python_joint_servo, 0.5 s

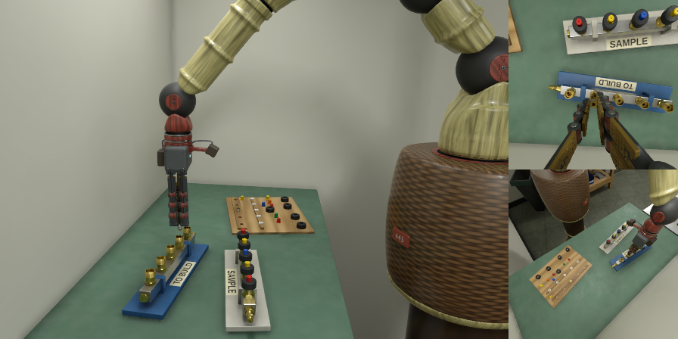R joints 18 43 27 70 0 40 -4, 673 -212 969, -1 0 -100, 25 97 0, 13. Torso joints 410. Base. Camera 771 769 1333, -27 -93 -24, -96 27 3
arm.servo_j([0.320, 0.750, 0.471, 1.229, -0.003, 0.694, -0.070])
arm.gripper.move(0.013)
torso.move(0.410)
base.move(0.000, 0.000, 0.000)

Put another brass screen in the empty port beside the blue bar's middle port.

arm.servo_j([0.316, 0.768, 0.473, 1.218, 0.006, 0.681, -0.072])
arm.gripper.move(0.010)
